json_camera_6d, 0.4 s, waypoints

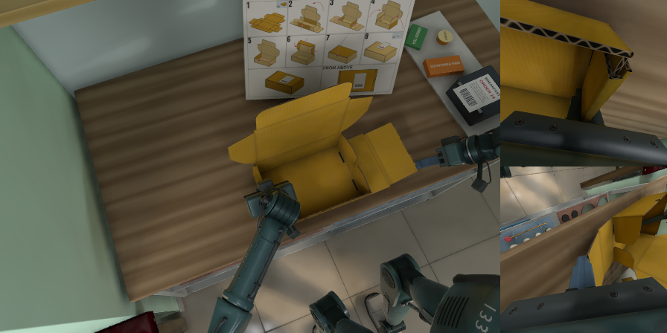R 429 -3 987, -67 25 70, -71 4 -70, 0. L 33 65 980, -15 -10 98, -93 34 -11, 8. Base. Camera 1793, 0 -33 -94
{"right": {"position": [0.429, -0.003, 0.987], "rotation": [0.201, 0.968, -0.152, -0.714, 0.038, -0.700], "gripper": 0.000}, "left": {"position": [0.033, 0.065, 0.980], "rotation": [0.323, 0.935, 0.149, -0.935, 0.339, -0.105], "gripper": 0.008}, "base": [0.000, 0.000, 0.000]}

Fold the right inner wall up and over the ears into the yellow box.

{"right": {"position": [0.374, -0.039, 0.943], "rotation": [0.198, 0.969, -0.149, -0.713, 0.038, -0.700], "gripper": 0.000}, "left": {"position": [0.036, 0.065, 0.983], "rotation": [0.303, 0.943, 0.137, -0.934, 0.322, -0.152], "gripper": 0.006}, "base": [0.000, 0.000, 0.000]}
